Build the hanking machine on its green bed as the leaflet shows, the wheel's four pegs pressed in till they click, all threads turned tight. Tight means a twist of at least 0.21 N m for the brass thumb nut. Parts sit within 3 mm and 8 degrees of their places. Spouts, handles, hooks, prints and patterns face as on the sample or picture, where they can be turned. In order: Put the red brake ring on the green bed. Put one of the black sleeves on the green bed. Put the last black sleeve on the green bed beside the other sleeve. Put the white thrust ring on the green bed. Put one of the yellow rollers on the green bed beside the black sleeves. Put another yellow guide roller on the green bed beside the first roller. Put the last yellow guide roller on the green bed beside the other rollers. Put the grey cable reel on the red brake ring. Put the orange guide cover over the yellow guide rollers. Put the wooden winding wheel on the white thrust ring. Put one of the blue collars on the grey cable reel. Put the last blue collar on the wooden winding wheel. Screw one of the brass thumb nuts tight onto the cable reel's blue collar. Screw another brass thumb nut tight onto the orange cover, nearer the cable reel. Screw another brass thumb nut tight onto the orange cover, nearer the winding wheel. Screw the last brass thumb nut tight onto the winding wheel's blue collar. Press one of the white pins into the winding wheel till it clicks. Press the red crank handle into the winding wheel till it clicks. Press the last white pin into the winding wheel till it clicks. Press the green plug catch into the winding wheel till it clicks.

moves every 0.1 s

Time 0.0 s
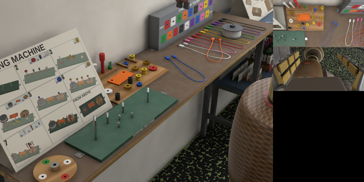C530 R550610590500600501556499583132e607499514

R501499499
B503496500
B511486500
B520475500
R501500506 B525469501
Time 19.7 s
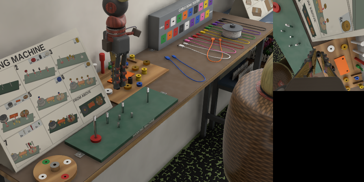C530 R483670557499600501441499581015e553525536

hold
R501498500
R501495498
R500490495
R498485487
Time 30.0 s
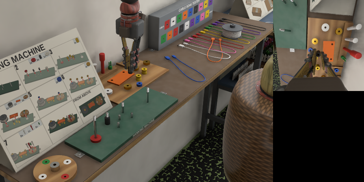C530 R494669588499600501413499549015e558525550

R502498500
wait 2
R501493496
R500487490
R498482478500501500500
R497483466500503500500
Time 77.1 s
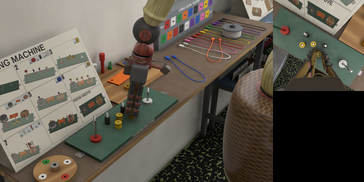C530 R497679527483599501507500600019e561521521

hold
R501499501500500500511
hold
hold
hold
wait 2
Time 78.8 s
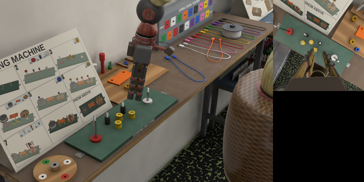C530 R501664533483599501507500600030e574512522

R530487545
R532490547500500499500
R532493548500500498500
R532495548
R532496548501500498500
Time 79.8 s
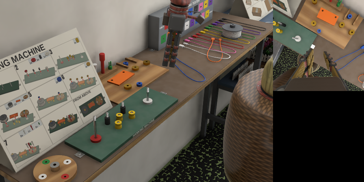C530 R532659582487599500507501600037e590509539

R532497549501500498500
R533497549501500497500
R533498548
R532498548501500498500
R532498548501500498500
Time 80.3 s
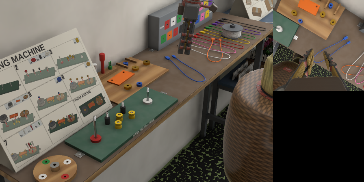C530 R548658607489599500507501600037e594511549

R532498548
R532498548501500498500
R531498549501500497500
R531498548
R531498548501500498500
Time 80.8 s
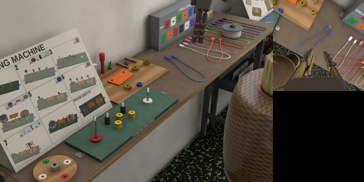C530 R564657632492600500506501600037e598515563

R532498547501501498500
R532497547
R531497548501500498500
R531498548501500497500
R531498547
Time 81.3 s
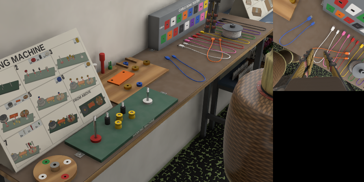C530 R580656657495600499507501600037e603522577

R531497547501500498500
R531497546501500498500
R531497546501500498500
R530498546501500498500
R530498545
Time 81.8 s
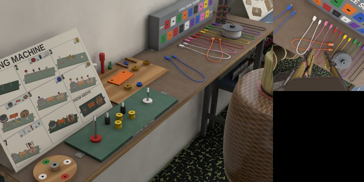C530 R596655681498600499507501600037e608532593

R529500544501500498500
R529501542
R527503541
R526506539
R523510534
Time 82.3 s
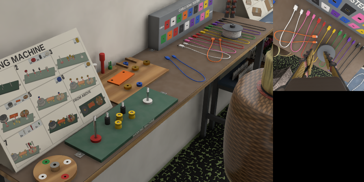C530 R610657704499600499507501600037e614548607

R518515526
R511516515
R505514505
R501508500
hold
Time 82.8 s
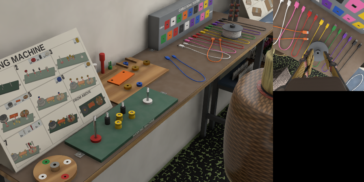C530 R616665712500600500507500600037e617558614

hold
hold
hold
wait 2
R499498496
R498498496
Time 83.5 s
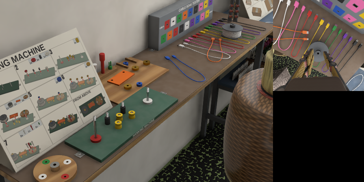C530 R616665712500600500507500600037e617558614

hold
R500497498
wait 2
R502497498
R505495498
R507494498501500499500
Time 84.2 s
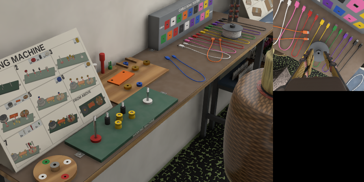C530 R616665711500600500507500600037e617557613

R506494498
R504495497
hold
hold
R500500499
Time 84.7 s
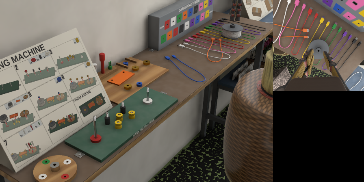C530 R618664711501600501507499600037e617556612

R500505499
R500511498
R500516498
R500518499
R500515499
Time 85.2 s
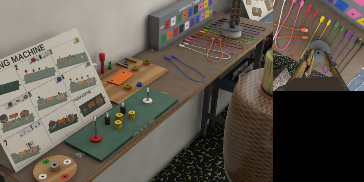C530 R618670711501600501507499600037e617560614

R500510498
hold
R500499498
hold
R501498498500500500463
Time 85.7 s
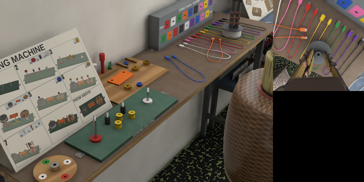C530 R618674711501600501507499600037e617561615

hold
hold
hold
hold
hold
hold
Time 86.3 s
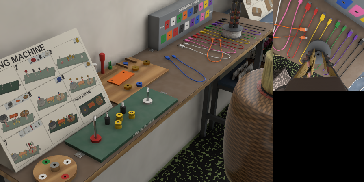C530 R618674711501600501507499600024e617561615

hold
hold
hold
R500497499
R500492499
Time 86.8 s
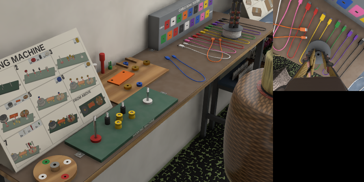C530 R618674711501600501507499600024e617561615

R500485499
R500475499
R500472498
R500475498
R500482498
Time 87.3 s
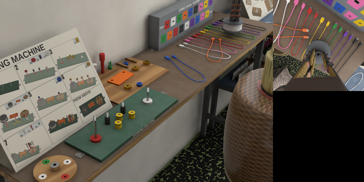C530 R618664711501600501507499600024e617556613

R500490499
hold
hold
hold
R497492493
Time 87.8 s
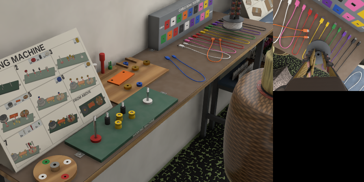C530 R618662711501600501507499600024e617556612

R492486487
R483482476
R476483466
R469486458
R466487454
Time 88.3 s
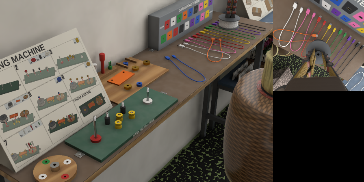C530 R608657698501600501507498600024e613542602

R465489453
R465491452
R465492452
R465492452
R465492452
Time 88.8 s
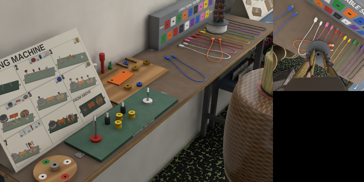C530 R590653674501600501507498600024e605528586

R465492452
R465492452
R465492453
R465493452
R464493452
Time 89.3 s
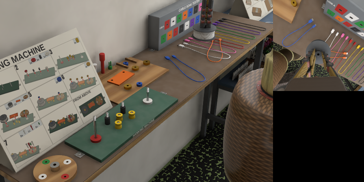C530 R571651650501600501507498600024e598518570

R464492452
R465492452
R465492452
R465493453
R464493453
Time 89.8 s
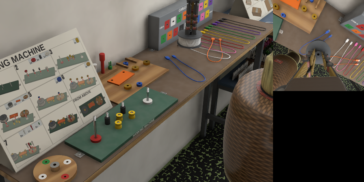C530 R553648625501600501507498600024e594513555

R464493453
R464492452
R464493452
R464493453
R464493453
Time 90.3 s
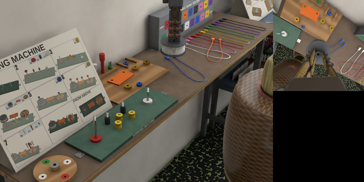C530 R534646601500600501507498600024e590509543

R464493453
R464493453
R465493453
R465492453
R464492453
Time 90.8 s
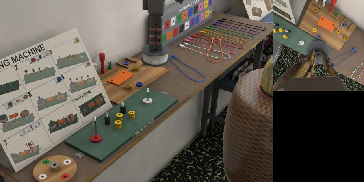C530 R516643577500600501507499600024e586508534

R464493454
R464493454
R465493454
R464492454
R464493454
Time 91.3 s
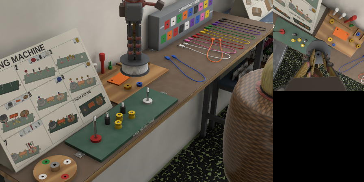C530 R498641552500600501507499600024e578510527

R464493454
R464493453500500500500
R464493453
R464493454
R465494455
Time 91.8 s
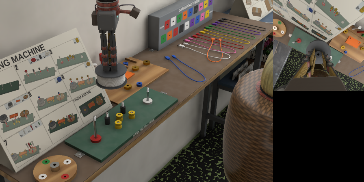C530 R479638528501600502507498600024e567513519

R467494456
R467494457
R468494458
R471496461
R474498465
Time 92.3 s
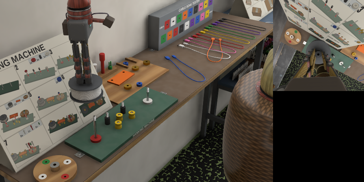C530 R462637506501600502507498600024e555520511

R480500473
R486502481
R494504490
R499506497
hold
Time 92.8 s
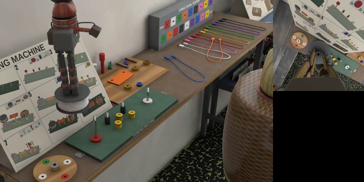C530 R455640497500600501507499600024e549524507

hold
hold
R502498500
R503498500
R510498500
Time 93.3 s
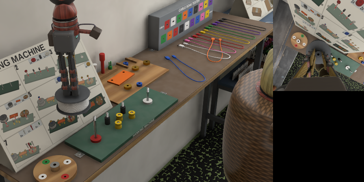C530 R455640497500600501507499600024e549524507

R518497500
R527497499
R530499499
R528504499
R521509499500500500500
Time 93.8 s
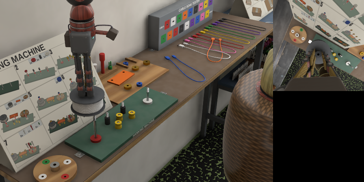C530 R467641496499600501507499600024e557519507

R512513499501500500500
R504513499502500500500
R502512499503500499500
R502510499503500500500
R502509499
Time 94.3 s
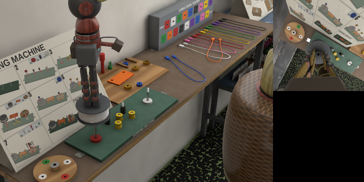C530 R469649496500600505507495600024e555521506

R503509499
R502510500500500500500
R501508500
R501504500
hold
